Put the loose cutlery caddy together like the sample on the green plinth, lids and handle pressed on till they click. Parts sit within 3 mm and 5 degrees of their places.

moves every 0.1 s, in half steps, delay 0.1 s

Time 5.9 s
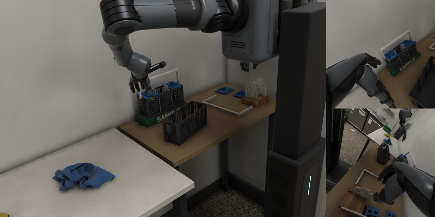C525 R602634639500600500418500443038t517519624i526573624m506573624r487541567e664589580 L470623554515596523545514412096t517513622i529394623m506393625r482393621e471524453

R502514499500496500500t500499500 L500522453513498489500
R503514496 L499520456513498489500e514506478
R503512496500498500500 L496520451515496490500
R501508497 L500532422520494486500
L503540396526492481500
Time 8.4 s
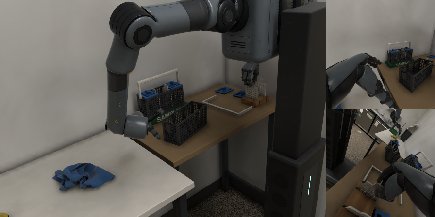C525 R603653637500600500421500439016t517530624i525564624m506562624r487541567e662592578 L473639512533576556558530424096t517513622i529394623m506393625r482393621e478530441

Rt500504500i500496500m500496500
Rt500504500i500496500m500496500
R500496500t500504500i500496500m500496500
R500484500t500504500i500496500m500496500
R502470499t500504500i500496500m500496500
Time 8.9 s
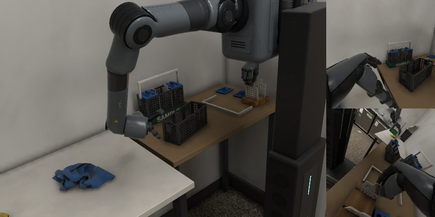C525 R603652637500600500421500439004t517536624i524558624m506556624r487541567e662592578 L473640512533576556558530424096t517513622i529394623m506393625r482393621e478530441

R502460499t500504500i500496500m500495500
R500456500t499500500i500496500m500501500
R500462500t501508497i500497499m500497498r500500499
R501474502t503524489i499490495m500490494r500500497
R501486502t506537480i499484492m500482490
